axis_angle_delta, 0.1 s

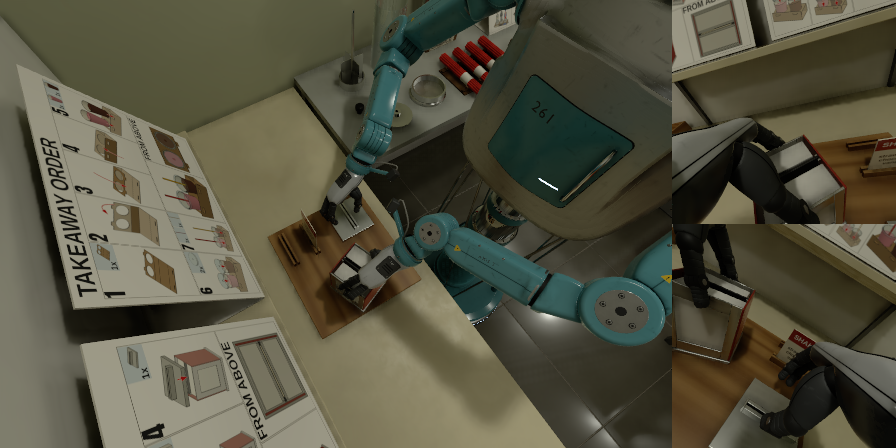R 416 -234 73, 3 21 -98, 99 -13 0, 52, tips 15 13 125, 21 80 126, 4 80 125. L 497 -72 132, 11 -41 -91, -96 -26 0, 93, tips 16 11 123, 21 -99 126, 4 -96 126. Base. Camera 671 111 883, -24 -37 -90, -81 58 -2

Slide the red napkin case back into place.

right position: 0.1 0.0 0.0; gripper: 5.2; thumb: 0.0 -0.1 0.0; index: 0.0 -0.1 0.0; middle: 0.0 0.0 0.0
left position: 1.1 0.2 -0.1; rotation: 0.43 -0.18 -0.89 0.2; gripper: 7.8; thumb: 0.0 -3.8 0.3; index: -0.1 1.8 0.3; middle: 0.0 1.1 0.0
base: 0.0 0.0 0.0
